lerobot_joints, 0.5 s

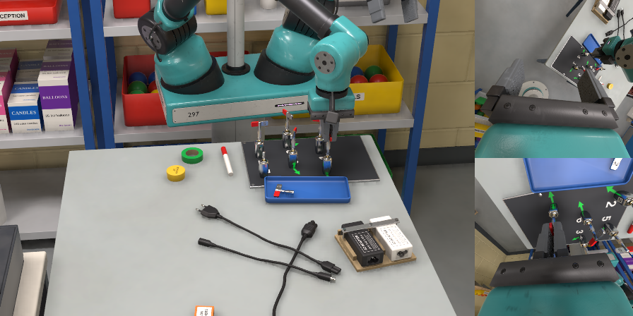R joints -31 53 76 -19 63 48, 676 67 108, 0 0 -100, -11 -99 0, 6. L joints -15 -4 131 -56 33 -105, 496 273 298, 59 3 -81, 33 -92 21, 94. Camera 2133 -446 1006, -83 17 -53, 21 98 0
{"right_j1.pos": -31.2, "right_j2.pos": 52.8, "right_j3.pos": 76.0, "right_j4.pos": -19.1, "right_j5.pos": 63.2, "right_j6.pos": 47.9, "right_grip.pos": 6, "left_j1.pos": -15.1, "left_j2.pos": -3.6, "left_j3.pos": 130.6, "left_j4.pos": -56.2, "left_j5.pos": 32.8, "left_j6.pos": -104.7, "left_grip.pos": 100}

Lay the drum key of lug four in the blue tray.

{"right_j1.pos": -25.6, "right_j2.pos": 47.6, "right_j3.pos": 81.0, "right_j4.pos": -12.7, "right_j5.pos": 49.1, "right_j6.pos": 47.9, "right_grip.pos": 0, "left_j1.pos": -15.1, "left_j2.pos": -3.6, "left_j3.pos": 130.6, "left_j4.pos": -56.2, "left_j5.pos": 32.8, "left_j6.pos": -104.7, "left_grip.pos": 100}
